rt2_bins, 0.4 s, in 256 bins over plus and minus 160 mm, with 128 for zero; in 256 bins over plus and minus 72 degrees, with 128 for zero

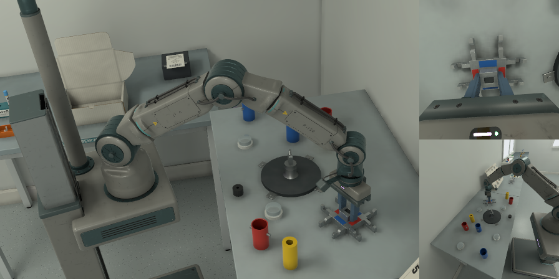R 601 -323 881, 0 0 -100, -25 97 0, 34. Base. Camera 30 -1281 1976, 17 78 -60, 95 -30 -11

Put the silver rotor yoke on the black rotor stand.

0 125 142 169 128 128 122 201 128 128 128
